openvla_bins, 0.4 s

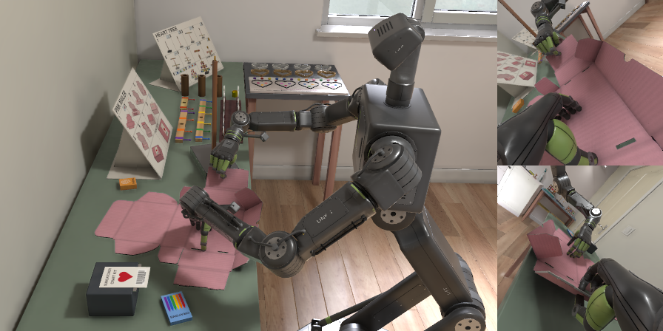R -88 48 1791, -24 96 14, -24 8 -97, 0, tips 17 36 106, 20 51 105, 6 46 63, -11 44 56, -22 42 51. L -127 211 1578, -4 87 50, -5 50 -87, 81, tips 15 1 124, 21 -94 125, 4 -96 124, -12 -90 122, -28 -92 108. Base. Camera 1755, 4 -87 -49

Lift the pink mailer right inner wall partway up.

129 120 97 157 134 123 0 128 128 128 128 128 128 128 128 128 128 128 128 128 128 128 128 128 128 128 128 128 212 128 128 128 128 128 128 128 128 128 128 128 128 128 128 128 128 128 128
